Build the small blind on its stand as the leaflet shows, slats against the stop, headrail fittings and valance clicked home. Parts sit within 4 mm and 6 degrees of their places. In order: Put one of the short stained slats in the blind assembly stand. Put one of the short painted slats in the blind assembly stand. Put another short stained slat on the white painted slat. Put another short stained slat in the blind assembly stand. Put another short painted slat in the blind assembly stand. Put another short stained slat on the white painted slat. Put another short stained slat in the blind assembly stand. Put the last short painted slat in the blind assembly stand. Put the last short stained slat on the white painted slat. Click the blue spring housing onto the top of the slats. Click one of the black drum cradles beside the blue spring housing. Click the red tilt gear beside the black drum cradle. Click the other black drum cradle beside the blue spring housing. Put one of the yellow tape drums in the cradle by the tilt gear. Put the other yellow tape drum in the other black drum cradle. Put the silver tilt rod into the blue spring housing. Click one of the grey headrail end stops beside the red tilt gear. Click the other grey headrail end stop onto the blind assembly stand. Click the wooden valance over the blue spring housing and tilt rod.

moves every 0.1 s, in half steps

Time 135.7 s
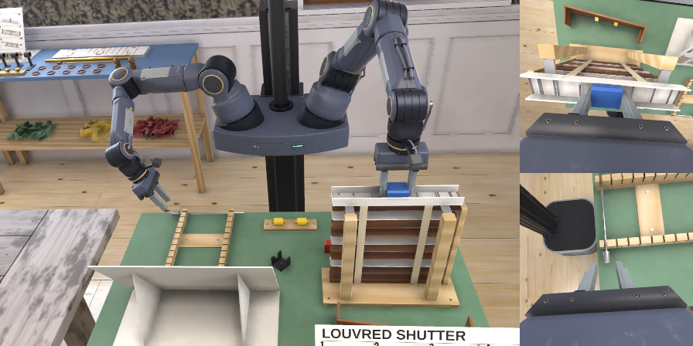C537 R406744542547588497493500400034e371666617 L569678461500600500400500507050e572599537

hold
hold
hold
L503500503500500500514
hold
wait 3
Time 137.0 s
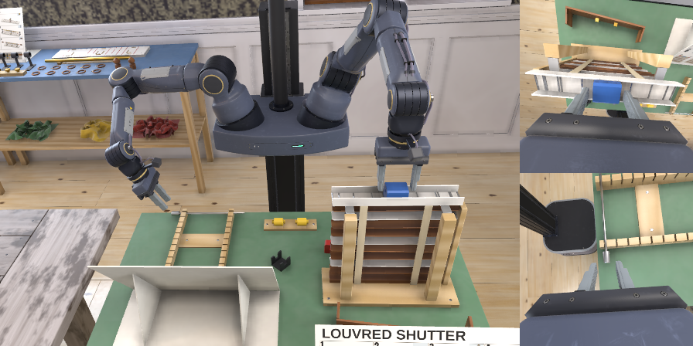C537 R406743542547588497493500400034e371666618 L569673463500600500400500508064e572597539

L538502579500518500500
L542542580500522500500
L539572570500522500500
L535588563500522500500
L533590561500522500500
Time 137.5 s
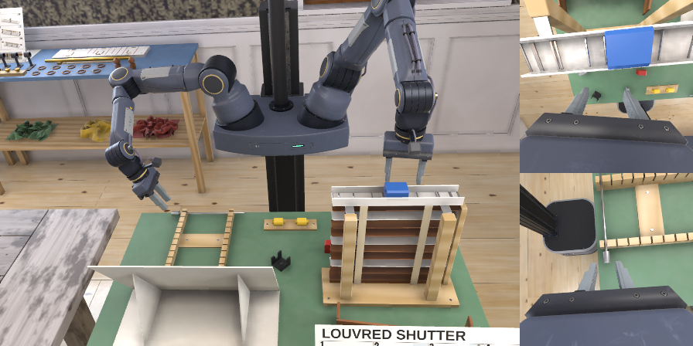C537 R406743542547588497493500400034e371666618 L579685481500600500403500526064e580591551

L532588560500522500500
L533588561500522500500
L532588563500522500500
L533588561500522500500
L533588561500522500500
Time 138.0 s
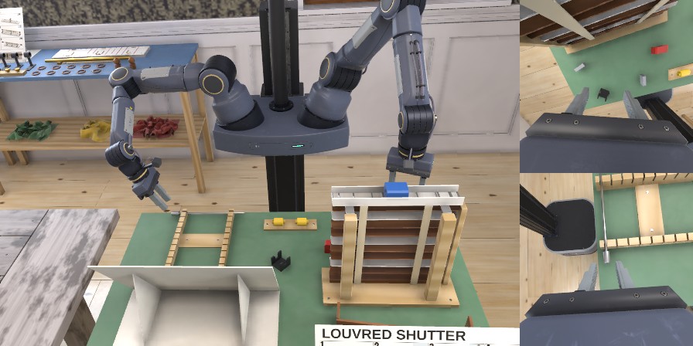C537 R406743542547588497493500400034e371666618 L587708496500600500411500545064e586594551

L535590563500522500500
L532590563500520500500
L533590561500522500500
L532586560499522501500
L531578556499520501500
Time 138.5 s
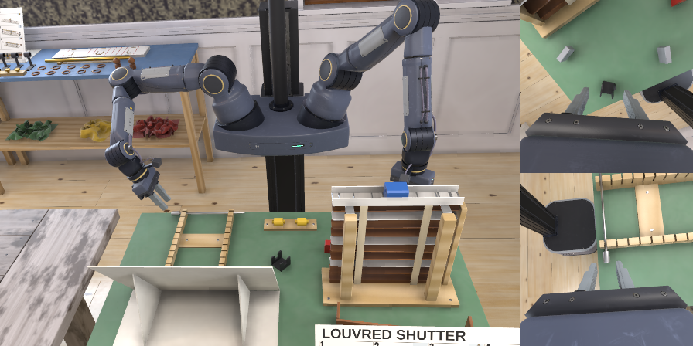C537 R406743542547588497493500400034e371666618 L595732512500600500421500562064e595603546

L523560544500514500500
L514540528500508500500
L508520515500504500500
L504506507500502500500
L503500503
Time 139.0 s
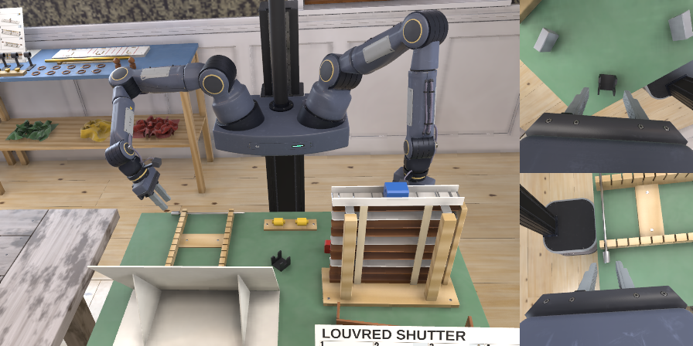C537 R406743542547588497493500400034e371666618 L599742518500600500426500568064e599609543

hold
L501500501
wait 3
L500500500
hold
hold
L499498501
